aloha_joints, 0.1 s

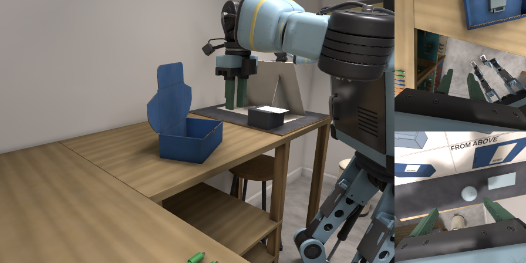R joints 121 133 -99 98 78 -96 -75, 62 -713 108, 0 0 -100, 64 -76 0, 106. L joints 100 26 -78 98 89 -102 22, 462 100 208, 2 1 -100, -75 -66 -2, 34. Torso joints 498. Base. Camera 609 822 359, -7 -95 -30, -100 7 0
[1.747, 0.460, -1.357, 1.703, 1.545, -1.772, 0.383, 0.31, 2.105, 2.330, -1.732, 1.718, 1.366, -1.670, -1.304, 0.96, 0.498, 0.000, 0.000, 0.000]

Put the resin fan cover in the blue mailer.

[1.746, 0.463, -1.357, 1.702, 1.545, -1.771, 0.380, 0.31, 2.105, 2.331, -1.731, 1.725, 1.366, -1.671, -1.300, 0.96, 0.498, -0.005, -0.012, 0.019]
